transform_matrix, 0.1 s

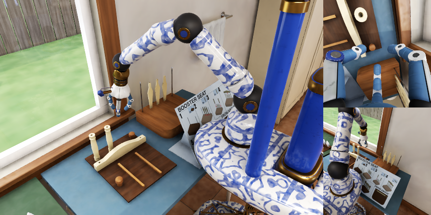R 575 211 211, 18 5 -98, 68 -73 9, 50, tips 0 -33 147, 28 16 147, -28 17 146. Base. Camera -248 779 867, 58 -60 -55, -73 -68 -3
matrix: 0.708 0.683 0.179 0.575 0.687 -0.725 0.052 0.211 0.165 0.086 -0.983 0.211; gripper: 0.050; thumb: 0.000 -0.033 0.147; index: 0.028 0.016 0.147; middle: -0.028 0.017 0.146
base: 0.000 0.000 0.000

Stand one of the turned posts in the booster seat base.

matrix: 0.621 0.768 0.160 0.574 0.779 -0.627 -0.016 0.262 0.088 0.134 -0.987 0.205; index: 0.028 0.017 0.146
